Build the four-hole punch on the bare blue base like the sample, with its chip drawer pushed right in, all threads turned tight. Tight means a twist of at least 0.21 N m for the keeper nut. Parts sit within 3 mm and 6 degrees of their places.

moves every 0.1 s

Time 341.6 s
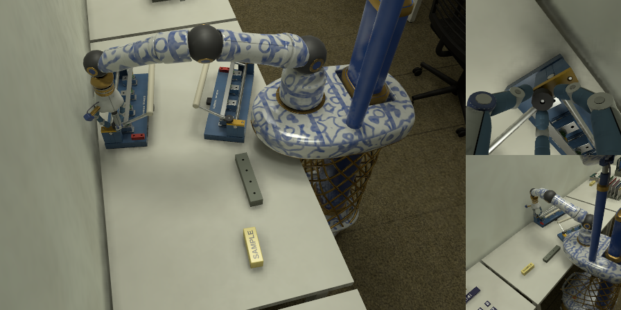C551 R404761494499600502446498584032t500477646i520512647m478511647e481674482

R500500500500487500500t500499500
R500500500501464500500m500501500
R500499500501449500500m500501500e500495506
R500499501501444499500
R500500501501443499500
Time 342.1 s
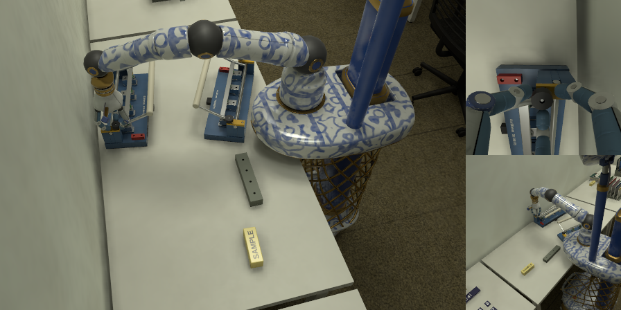C551 R404761495498600502405498531033t500476646i521512647m478512647e481672485

R500500500501443499500
R500499500501443499500
R500499500501443499500
R500500500501443499500e499497508
R500500500500444500500
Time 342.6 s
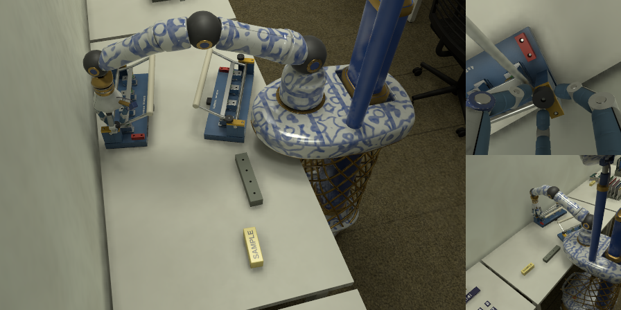C551 R403761495499600502429501429033t500476646i521512647m478512647e480670491

R500500500500444500500
R500499501501443499500
R500500500502443499500
R500500499501444500500
R500499500501443500500e500498508
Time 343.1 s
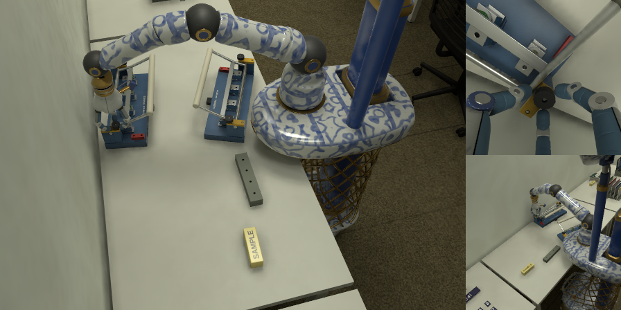C551 R403762494498600502530502405033t500476646i521512647m478512647e480668498

R500499501501443499500
R500500499501444499500
R500500500501443499500
R500499500500456500500
R500499500500480500500
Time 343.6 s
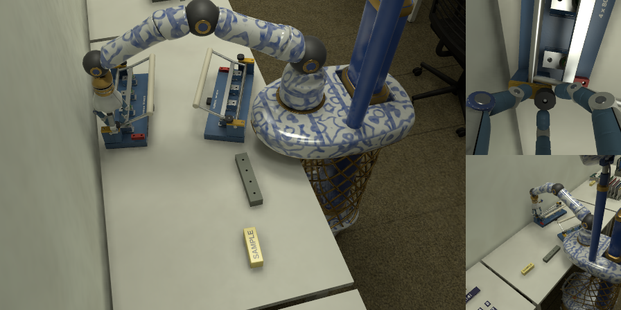C551 R403761494498600502597502476033t500476646i521512647m478512647e479668503

hold
R501500500500500500500
hold
R500500500
Rt500504500i495497500m505498500
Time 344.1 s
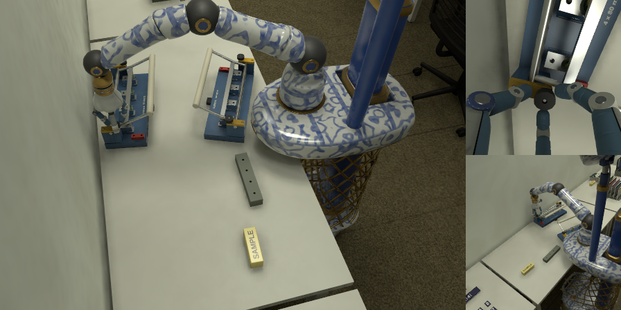C551 R403761494498600502598502480033t500476646i521512647m478512647e479668504

hold
Rt500504501i495497500m505498500
Rt500504501i499499500m505497500
Rt500501500i497499499m502499499
Rt500503498i493496497m506497497
Rt500506496i488493494m510494494
